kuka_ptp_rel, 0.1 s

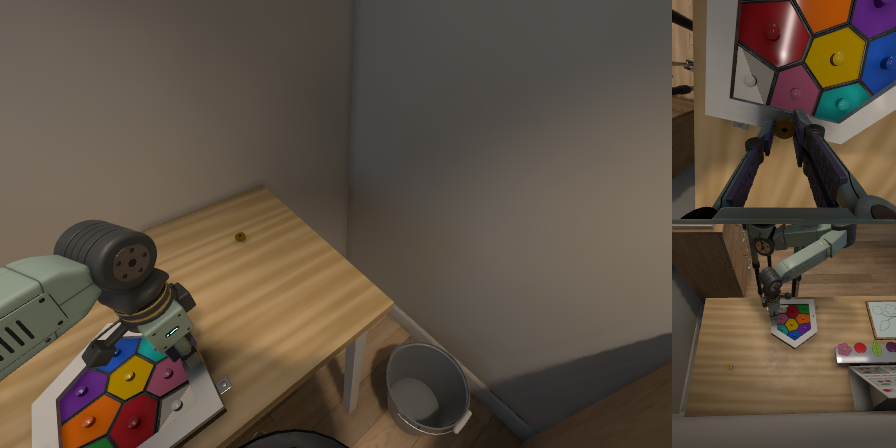R joints -94 108 81 136 71 83 -163, 526 127 51, 0 0 -100, 85 52 0, 23. Torso joints 573. Base. Camera 234 -31 531, 70 -27 -66, -36 -93 0

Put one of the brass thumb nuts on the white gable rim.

PTP_REL {A1 0.17, A2 -1.70, A3 -0.66, A4 -0.18, A5 0.60, A6 1.59, A7 11.77}
GRIP(12.7)
